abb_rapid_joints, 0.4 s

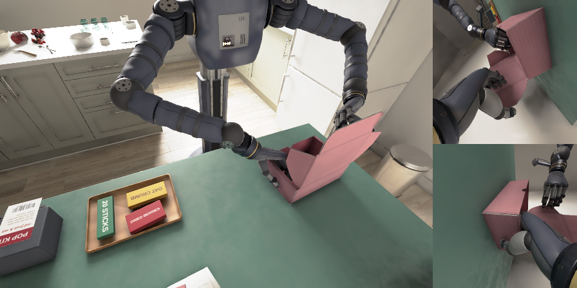R joints 64 39 -86 91 78 -24 -67, 603 -56 892, 67 12 -74, -18 98 0, 3, tips 12 39 123, 21 58 124, 4 57 125, -12 57 121, -28 57 109. L joints 59 63 -82 103 42 10 -55, 617 194 1007, 97 -16 -17, 16 99 0, 64, tips 15 -8 124, 21 -86 125, 4 -87 125, -13 -87 121, -28 -90 109. Torso joints 734. Base. Camera 877 -373 1419, -67 26 -70, 37 93 0
T_ROB_R: MoveAbsJ [63.8,38.7,-86.2,91.5,77.5,-24.2,-66.9], vmax, fine, tool0;
T_ROB_R: g_MoveTo 3.5;
T_ROB_R: Set_thumb [12.5,39.2,123.0];
T_ROB_R: Set_index [20.6,58.0,123.8];
T_ROB_R: Set_middle [4.0,57.3,125.0];
T_ROB_R: Set_ring [-12.4,56.9,121.1];
T_ROB_R: Set_little [-28.0,56.8,109.4];
T_ROB_L: MoveAbsJ [58.6,62.8,-82.3,102.9,41.7,9.5,-55.4], vmax, fine, tool0;
T_ROB_L: g_MoveTo 64.2;
T_ROB_L: Set_thumb [14.9,-7.5,124.5];
T_ROB_L: Set_index [21.2,-86.5,125.4];
T_ROB_L: Set_middle [4.1,-86.9,125.1];
T_ROB_L: Set_ring [-12.6,-87.0,121.5];
T_ROB_L: Set_little [-27.6,-89.5,108.8];
Set_torso [734.2];
Set_base [0.0,0.0,0.0];

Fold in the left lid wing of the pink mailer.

T_ROB_R: MoveAbsJ [63.6,38.4,-86.5,90.9,78.0,-24.3,-67.4], vmax, fine, tool0;
T_ROB_R: g_MoveTo 0.3;
T_ROB_R: Set_thumb [14.4,66.1,110.1];
T_ROB_R: Set_index [20.1,43.3,117.7];
T_ROB_R: Set_middle [4.7,46.4,119.9];
T_ROB_R: Set_ring [-11.4,52.0,119.5];
T_ROB_R: Set_little [-27.1,56.5,109.2];
T_ROB_L: MoveAbsJ [57.6,58.1,-79.5,100.2,41.3,6.6,-55.8], vmax, fine, tool0;
T_ROB_L: g_MoveTo 64.5;
T_ROB_L: Set_thumb [15.0,-7.2,124.5];
T_ROB_L: Set_index [21.2,-87.4,125.3];
T_ROB_L: Set_middle [4.1,-87.4,125.1];
T_ROB_L: Set_ring [-12.6,-87.6,121.4];
T_ROB_L: Set_little [-27.5,-89.1,109.5];
